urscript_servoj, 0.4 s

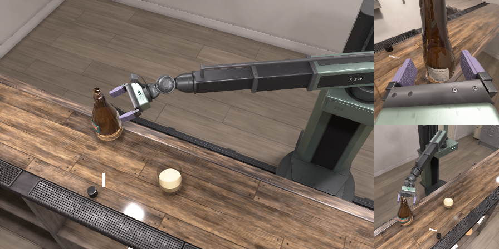R joints 59 186 186 48 -20 -64, 570 -788 1110, 70 -68 -22, -64 -73 24, 94. Torso joints 681. Camera 1246 -190 2129, -55 -27 -79, -42 91 -1
servoj([1.0360, 0.186, 0.186, 0.8416, -0.3419, -1.1165])
rq_move(0)
set_torso([0.681])

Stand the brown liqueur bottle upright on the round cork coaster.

servoj([1.0601, 0.162, 0.162, 0.8832, -0.3612, -1.1608])
